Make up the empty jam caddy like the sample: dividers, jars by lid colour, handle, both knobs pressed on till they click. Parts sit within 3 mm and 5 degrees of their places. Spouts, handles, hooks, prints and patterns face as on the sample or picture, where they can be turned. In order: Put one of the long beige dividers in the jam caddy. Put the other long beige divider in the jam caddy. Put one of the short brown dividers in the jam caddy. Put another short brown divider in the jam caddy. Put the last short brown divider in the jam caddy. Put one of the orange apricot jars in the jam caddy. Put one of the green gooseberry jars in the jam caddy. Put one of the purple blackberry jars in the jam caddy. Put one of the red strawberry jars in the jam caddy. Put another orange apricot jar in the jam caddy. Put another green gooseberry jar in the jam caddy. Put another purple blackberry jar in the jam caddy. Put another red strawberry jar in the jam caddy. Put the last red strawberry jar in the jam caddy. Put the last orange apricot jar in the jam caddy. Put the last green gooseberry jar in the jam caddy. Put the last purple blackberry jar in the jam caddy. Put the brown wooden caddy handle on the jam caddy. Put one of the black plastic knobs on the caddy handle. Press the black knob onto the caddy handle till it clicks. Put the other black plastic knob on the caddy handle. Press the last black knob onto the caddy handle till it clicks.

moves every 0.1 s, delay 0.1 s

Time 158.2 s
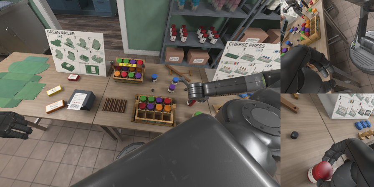C556 R587647335502600501586498551035t515522624i524571625m506572625r490541564l479540557e623554298 L392604273500600500401500488010t515466625i524440625m506441625r490460566l479461559e369542199 E473556

R499483500500499500500r500500497l500500498
R497473501500495500500t502513498i499491499l500500498
R493468502500489499500t502514497r500500497l500500498
R487468503500481499500t502515497l500501498
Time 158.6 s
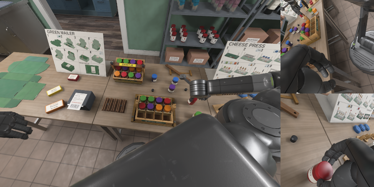C556 R585638335502600501582498557035t515522624i524571626m507572625r490541561l479540554e625552291 L392604273500600500401500488010t515466625i524440625m506441625r490460566l479461559e368542199 E473556

R480471504500474500500t502517496i499490498m499493498r500501497l500501498
R474477506500469500500t502518496l500501498
R470483507500467500500r500501497l500501498
R468489507500466500500m500493498
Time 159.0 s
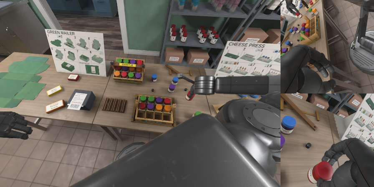C556 R576629337502600501552498585034t515522624i524571626m506571625r490542558l478541552e628550285 L392604273500600500401500488010t515466625i524440625m506441625r490460566l479461559e369542199 E473556

R467493508500466501500r500501498
R466496507500466501500
R465497507501466500500
R465499505500467500500
